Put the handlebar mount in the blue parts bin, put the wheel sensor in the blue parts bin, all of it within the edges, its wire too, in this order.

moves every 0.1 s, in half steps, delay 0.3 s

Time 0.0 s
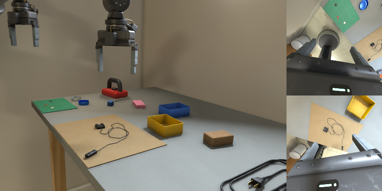C513 R480524437500600500593500463110e472433378 L381506488500600500593500463110e318415466

hold
R500504500 L500504500
R500516500e500516500 L500516500e500516500
R500532500e500534500 L500534500e500534500
R500548500e500546500 L498548501e500546500
R498554501e503550501 L500554500e502548503
R498552501e503548501 L500552500e502548503
R500546500e502546499 L500548500e501546502
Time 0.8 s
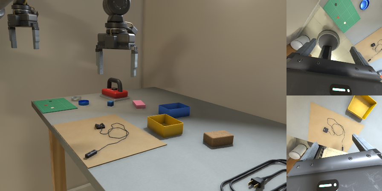C513 R480527437500600500593500463110e472436378 L381510488500600500593500464110e318418466

R500542500e500544500 L498542501e499544498
R499542498e500544500 L497542499e500544500
R500542500e500544500 L499542498e500544500
R500542500e499542498 L500542500e500544500
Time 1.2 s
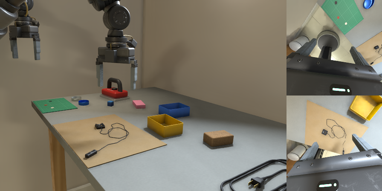C513 R480538437500600500593500463110e473446378 L381521489500600500593500463110e318428466

R500532500e494538499 L500532500e497540495
R499518498e494524499 L500518500e497526495
hold
hold
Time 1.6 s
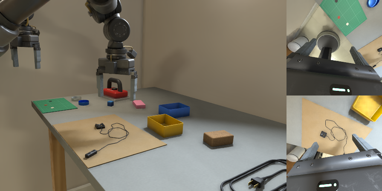C513 R480547437500600500593500463110e473455378 L381529489500600500593500463110e318437466

hold
hold
hold
R488506503497482499487
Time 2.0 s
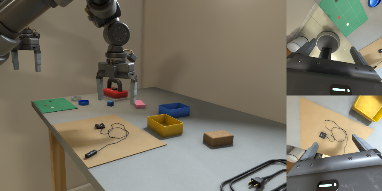C513 R480549437500600500593500463110e472458378 L381531488500600500593500463110e318440465

R475514506493462497467
R463522509491444496500
R460526511489434497460
R454528510488428500467e495500548 L498500501
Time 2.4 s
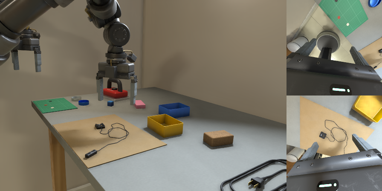C513 R479549437500600499594500467110e472458379 L381531488500600500593500463110e318440466

R456528509488430500474e504512547
R460526508488436500500e511522543
R468522509489448502500e507518538
R482512505494470502500e503510524
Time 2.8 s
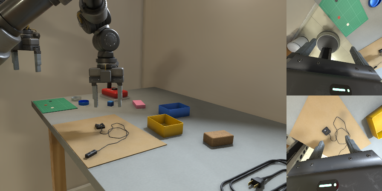C513 R471554439503600493599497510061e470456388 L381531489500600500593500463110e318440465

R492504503498488501500
hold
R499500498
hold
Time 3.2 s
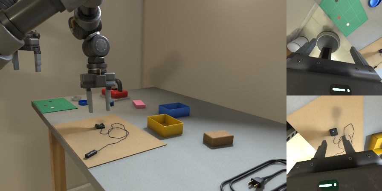C513 R465559441506599487589500545050e471459396 L381531489500600500593500463110e318440465

R500508500507502503500
R500526500521502511500
R501544497533502515500
R501558494537502517500
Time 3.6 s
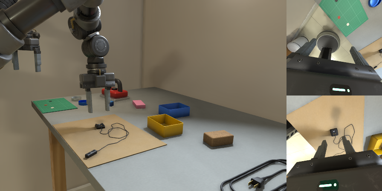C513 R465559440506599488589500546050e471459396 L381531489500600500593500463110e318440466

R499556498528502515500
R498546501
R497528502
R497512502
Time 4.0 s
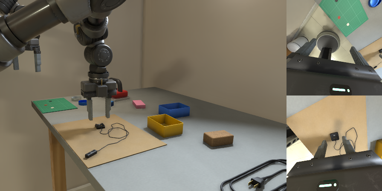C513 R465566440497600506589499545050e480470382 L381531488500600500593500463110e318440466

hold
hold
R502500499500500500494
R502502499
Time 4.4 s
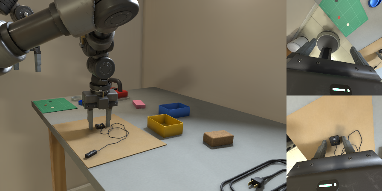C513 R464573440494599512590500545050e483477378 L381531489500600500593500464110e318440466

R500502500502500499494
hold
R502502499500500500494
hold
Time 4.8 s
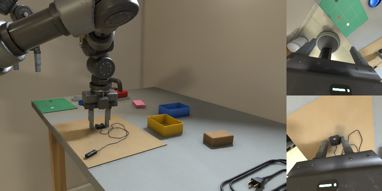C513 R464573440494599512590500544044e483477378 L381531489500600500593500463110e318440466

R503502501500500500494
hold
R500502500500500500494
hold
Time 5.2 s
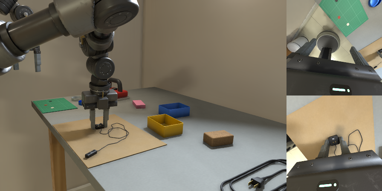C513 R464573440494599513590500544033e484477378 L381531488500600500593500463110e318440466

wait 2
R500484500
R501462502
R505434504501510497500
R513418509501522497500
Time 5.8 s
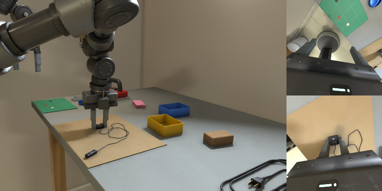C513 R464573440494599513590500544029e484477378 L381531489500600500593500463110e318440466

R540422527500538496500
R571436545500550496500
R595464561501556494500
R605486566503558493500
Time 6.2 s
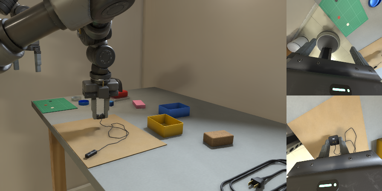C513 R466562441496599513592499538029e481471375 L381531489500600500593500463110e318440466

R609498568505558492500
R609500568509558492500
R608500569510558494500
R609502568510558494500
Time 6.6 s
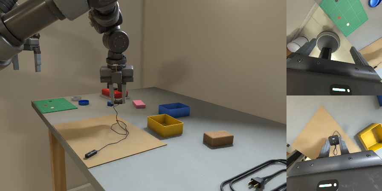C513 R483553452504599514600496502029e477466383 L381531489500600500593500464110e318440466

R609502568512558493500
R609502568514558491500
R609500568515558493500
R608502567516556495500
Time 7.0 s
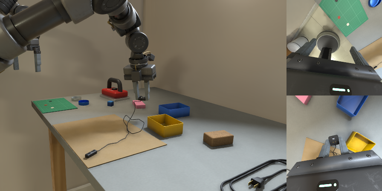C513 R502553464512598515594494466029e476468398 L381531488500600500593500463110e318440466

R602508564517552494500
R589516555515544493500
R562526539510528496500
R537532521
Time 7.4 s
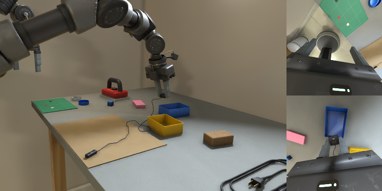C513 R527553479523596517569496428029e474476416 L381531488500600500593500463110e318440466

R517524508
R506510501
hold
hold
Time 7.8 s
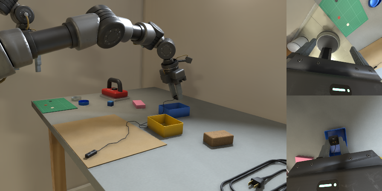C513 R540557488528594518552500415029e471490432 L381531489500600500593500463110e318440466

hold
R502516499e503494493
R502532499e505496490
R504548500e505500492
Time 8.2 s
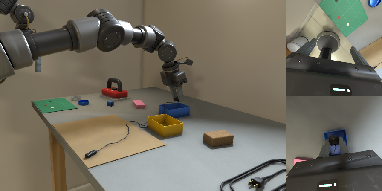C513 R541558488529594518552500415029e471491433 L381531489500600500593500463110e318440466

R503552501e502502496
R501546497e501500494
R498532497502500499510e502498496
R499516498502500499509
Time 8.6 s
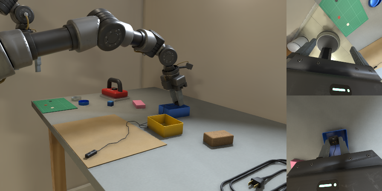C513 R541563488529594518552500415029e472491432 L381531489500600500593500463110e318440466

hold
R500500500
hold
hold
